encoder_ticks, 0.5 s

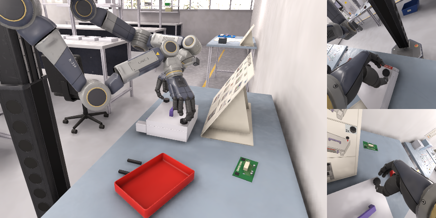R joints -22 36 -12 73 -32 -109 84, 528 -89 103, 0 0 -100, 46 -89 0, 31, tips 15 25 124, 23 70 125, 6 72 125, -10 40 65, -21 39 59. L joints 25 62 -74 61 93 -103 -110, 453 109 104, 0 0 -100, 84 54 0, 37, tips 15 -21 125, 23 -72 126, 6 -73 125, -10 -40 66, -22 -39 59. Torso joints 680. Base. Camera 501 -794 447, -6 91 -42, 100 7 1
1800,2459,1911,2881,1688,811,3003,31,15,25,124,23,70,125,6,72,125,-10,40,65,-21,39,59,2327,2755,1203,2747,3103,873,794,37,15,-21,125,23,-72,126,6,-73,125,-10,-40,66,-22,-39,59,680,0,0,2048

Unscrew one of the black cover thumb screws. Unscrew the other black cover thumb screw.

1798,2445,1913,2862,1690,839,3022,17,15,31,124,23,64,125,6,65,125,-10,40,66,-21,39,60,2320,2738,1198,2721,3089,888,775,18,15,-31,125,23,-65,126,6,-61,125,-10,-40,65,-21,-39,59,681,0,0,2048
